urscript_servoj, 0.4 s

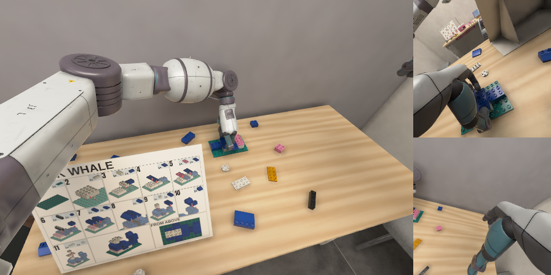R joints 90 69 -29 118 -109 95 -144, 654 -397 405, 0 0 -100, 100 0 0, 119, tips 21 -14 152, 30 130 154, 6 130 155. L joints 114 20 -105 65 127 -86 -115, 742 31 32, 0 0 -100, 90 44 0, 32, tips 24 -21 137, 25 -92 135, 9 -56 78. Torso joints 402. Base. Head 11 46. Camera 225 15 594, 68 13 -72, 19 -98 0
servoj([1.5732, 1.2067, -0.5074, 2.0588, -1.9010, 1.6603, -2.5065]) # right
rq_move(0) # right
set_thumb([0.021, -0.014, 0.152]) # right
set_index([0.030, 0.130, 0.154]) # right
set_middle([0.006, 0.130, 0.155]) # right
servoj([1.9929, 0.3457, -1.8383, 1.1415, 2.2249, -1.4968, -2.0029]) # left
rq_move(186) # left
set_thumb([0.024, -0.021, 0.137]) # left
set_index([0.025, -0.092, 0.135]) # left
set_middle([0.009, -0.056, 0.078]) # left
set_torso([0.402])
set_base([0.000, 0.000, 0.0000])
set_head([0.1886, 0.8067])

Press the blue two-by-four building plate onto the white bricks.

servoj([1.9921, 0.3467, -1.8373, 1.1443, 2.2216, -1.4949, -2.0038]) # left
rq_move(180) # left
set_thumb([0.023, -0.019, 0.140]) # left
set_index([0.024, -0.094, 0.138]) # left
set_middle([0.009, -0.056, 0.079]) # left
set_base([0.000, 0.000, 0.0003])
set_head([0.1863, 0.8084])
